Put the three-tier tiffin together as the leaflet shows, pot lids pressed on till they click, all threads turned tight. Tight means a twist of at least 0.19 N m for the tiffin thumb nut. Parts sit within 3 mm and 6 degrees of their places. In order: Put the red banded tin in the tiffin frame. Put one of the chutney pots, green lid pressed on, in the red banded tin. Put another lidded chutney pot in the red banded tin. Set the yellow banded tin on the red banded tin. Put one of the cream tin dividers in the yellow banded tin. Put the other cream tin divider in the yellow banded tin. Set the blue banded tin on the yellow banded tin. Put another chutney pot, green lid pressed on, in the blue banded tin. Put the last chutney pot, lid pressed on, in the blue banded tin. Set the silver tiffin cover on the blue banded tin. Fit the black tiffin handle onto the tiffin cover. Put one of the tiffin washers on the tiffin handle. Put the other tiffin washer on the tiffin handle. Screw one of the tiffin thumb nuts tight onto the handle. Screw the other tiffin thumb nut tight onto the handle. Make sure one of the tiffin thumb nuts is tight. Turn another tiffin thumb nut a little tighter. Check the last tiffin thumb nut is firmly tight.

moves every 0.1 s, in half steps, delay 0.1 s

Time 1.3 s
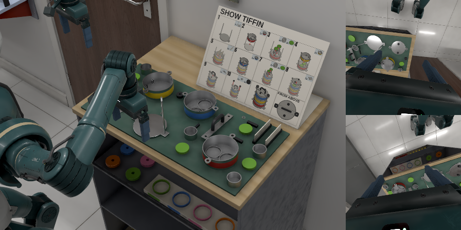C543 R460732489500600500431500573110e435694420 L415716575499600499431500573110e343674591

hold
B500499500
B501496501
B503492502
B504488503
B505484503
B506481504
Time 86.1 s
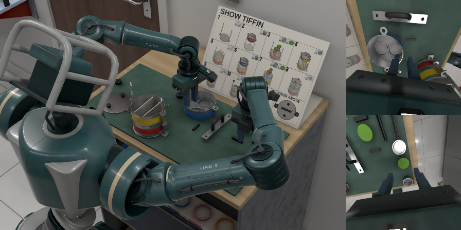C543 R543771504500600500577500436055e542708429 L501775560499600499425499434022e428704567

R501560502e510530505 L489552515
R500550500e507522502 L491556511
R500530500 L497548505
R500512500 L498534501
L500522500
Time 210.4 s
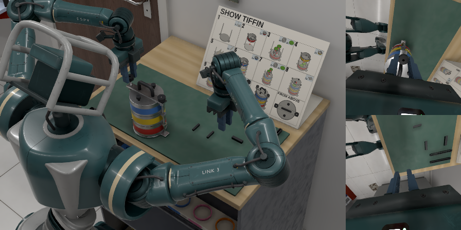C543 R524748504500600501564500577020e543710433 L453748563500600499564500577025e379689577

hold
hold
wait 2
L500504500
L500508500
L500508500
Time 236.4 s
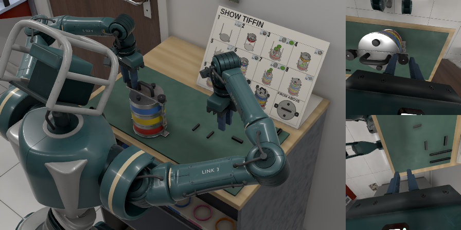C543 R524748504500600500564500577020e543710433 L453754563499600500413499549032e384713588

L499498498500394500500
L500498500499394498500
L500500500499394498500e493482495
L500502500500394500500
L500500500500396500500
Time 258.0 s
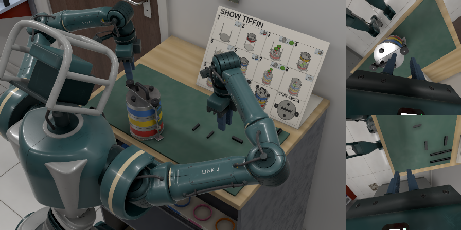C543 R524748504500600501564500577020e543710433 L455741562501600499504501600037e388710586

L512496490500478500500
L512498490500478500500
L512498490500478500500e506480492
L512498490498478501500e504470489
L512498490500476500500e505476490
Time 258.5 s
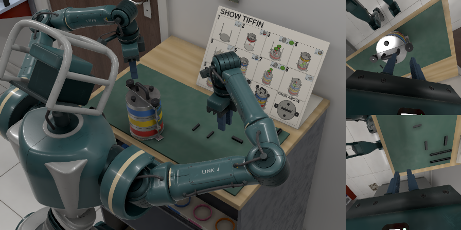C543 R524748504500600500564500577020e543710433 L458740559501600500483500598037e390705585

L515500487500472500500e512484492
L517500486500466500500
L518500485500464500500
L518500485500466500500
L515500487500470500500
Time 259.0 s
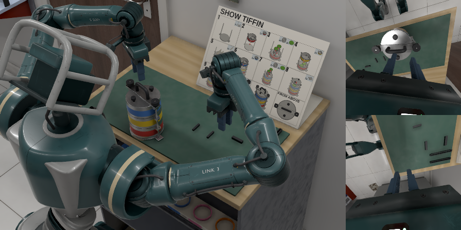C543 R524748504500600501564500577020e543710432 L463740556500600500454500589037e395702582

L512500487500474500500
L511500488500478500500
L512500490500478500500
L512500490500478500500
L511500491499480498500
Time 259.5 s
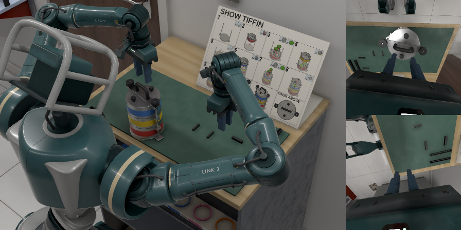C543 R524748504500600500564500577020e543710432 L466740553500600500434499575037e399700580

L511500491499478498500
L512500490500478500500
L514500488498476501500e511486488
L514500488498472501500
L515500487500468500500
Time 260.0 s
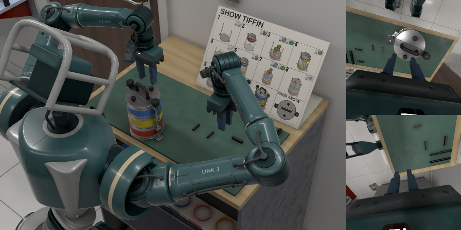C543 R524748504500600500564500577020e543710433 L470740550499600500419500559037e402697578

L518500485500466500500
L516500484500470500500
L512500487500474500500
L512502490500478500500
L512504490500478500500
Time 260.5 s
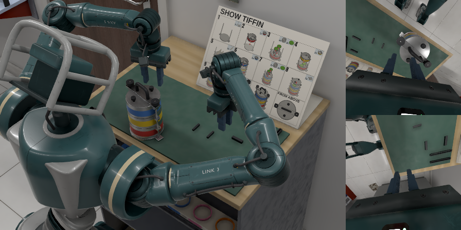C543 R524748504500600501564500577020e543710433 L474740546499600500406499534037e406695575

L514506488499474498500
L515510487499472498500
L514520488500470500500
L514530488500474500500
L511532491500482500500
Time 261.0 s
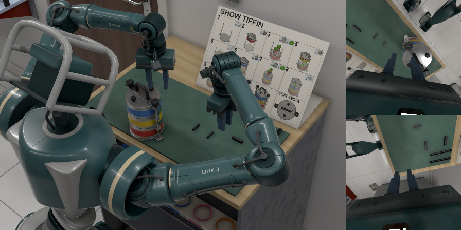C543 R524748504500600501564500577020e543710433 L478744543499600499400499509037e410695573

L505528496500490500500e504502499
L500516497
hold
hold
hold
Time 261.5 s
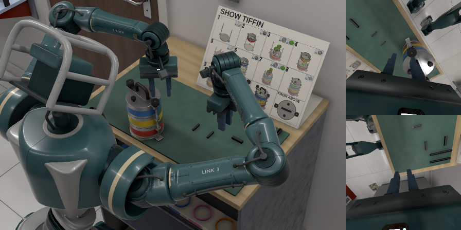C543 R524748504500600501564500577020e543710433 L479749542499600499400499502037e411695573

hold
L499500498500494500500
L496500495500486500500
L492502494500478500500
L487502490500470500500
L485502489500464500500
